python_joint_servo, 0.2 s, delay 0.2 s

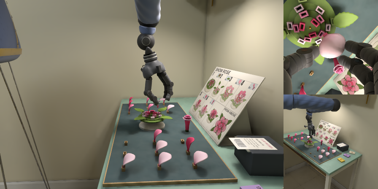R joints 86 30 -106 104 -73 -22 146, 772 -126 948, 25 -7 -97, 93 29 21, 39, tips 0 -32 177, 15 34 178, -15 26 177. Torso joints 864. Base. Camera 435 -926 1174, 28 93 -23, 96 -29 -2
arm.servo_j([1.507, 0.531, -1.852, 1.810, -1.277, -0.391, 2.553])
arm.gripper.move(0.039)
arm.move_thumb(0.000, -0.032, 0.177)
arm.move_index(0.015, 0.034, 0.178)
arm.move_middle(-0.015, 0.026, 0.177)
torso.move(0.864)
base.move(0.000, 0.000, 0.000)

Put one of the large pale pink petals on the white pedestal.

arm.servo_j([1.507, 0.570, -1.865, 1.821, -1.285, -0.398, 2.626])
arm.gripper.move(0.025)
arm.move_thumb(0.000, -0.027, 0.176)
arm.move_index(0.015, 0.027, 0.177)
arm.move_middle(-0.015, 0.027, 0.177)
torso.move(0.863)
